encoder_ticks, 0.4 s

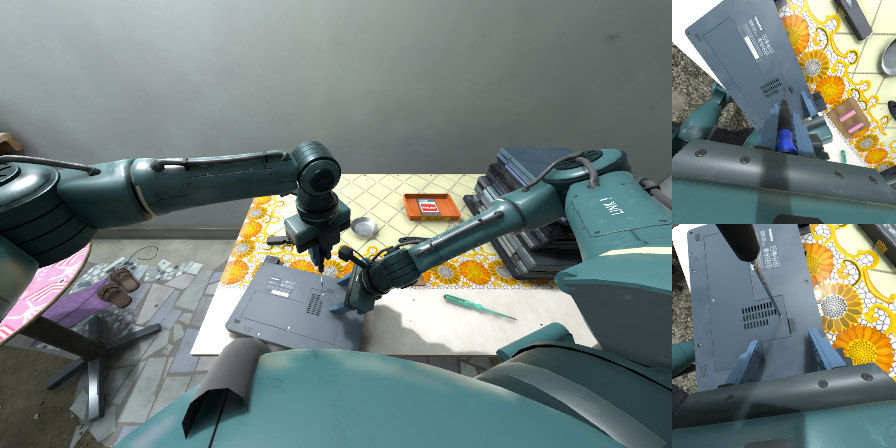R joints 81 54 -127 124 26 -31 49, 365 -130 39, 34 46 -82, 82 -57 2, 66. L joints 92 -2 -95 87 92 -85 104, 386 -98 190, 0 0 -100, 27 -96 0, 17. Torso joints 382. Base. Head -20 45. Camera 105 -28 572, 67 -24 -71, -34 -94 0
2971,2666,607,3461,2346,1699,2603,66,3091,2028,965,3039,3092,1080,3233,17,382,0,0,2048,1819,2559

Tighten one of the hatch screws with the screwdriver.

2962,2662,610,3456,2338,1696,2607,66,3081,2037,966,3046,3080,1082,2577,0,383,0,0,2048,1819,2559
